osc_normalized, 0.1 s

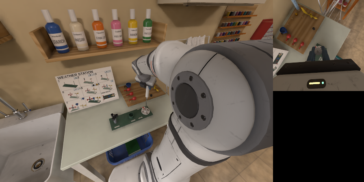R 449 -134 261, 29 -38 -88, -79 -61 0, 20. Base. Camera 3 120 660, 71 -27 -65, -36 -93 0

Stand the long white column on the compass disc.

[0.001, 0.003, -0.019, 0.000, 0.000, 0.000, 1.00, 0.000, 0.000, 0.000]
